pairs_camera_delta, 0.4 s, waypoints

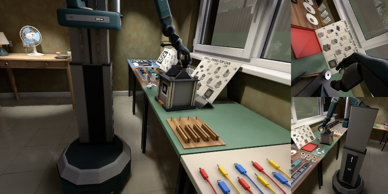R 248 -200 978, 10 99 9, 88 -13 46, 33, tips 16 23 125, 23 71 126, 6 71 126. Base. Camera 1095, 5 -93 -36

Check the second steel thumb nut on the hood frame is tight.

position x=-5 y=+28 z=+20 rotation rx=+0.1 ry=-0.7 rz=-1.0 thumb thumb_x=+1 thumb_y=-1 thumb_z=+0 index index_x=+0 index_y=+0 index_z=+0 middle middle_x=+0 middle_y=+0 middle_z=+0
